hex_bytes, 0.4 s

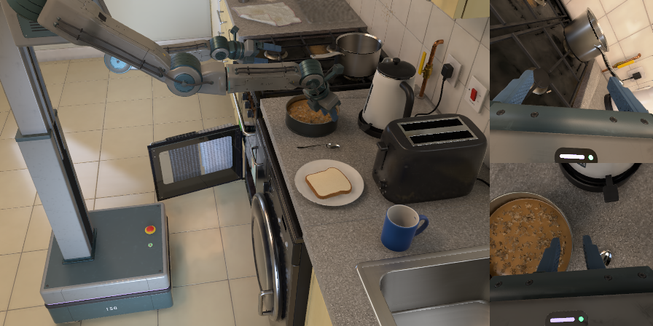R 268 865 1258, 40 87 29, 59 0 -81, 33. L 94 850 1634, 93 27 25, 37 -74 -56, 110. Camera 1861, 0 65 76, 100 1 0

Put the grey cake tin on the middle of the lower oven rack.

79E7F98E3800800800FFF7A785E741619851681000
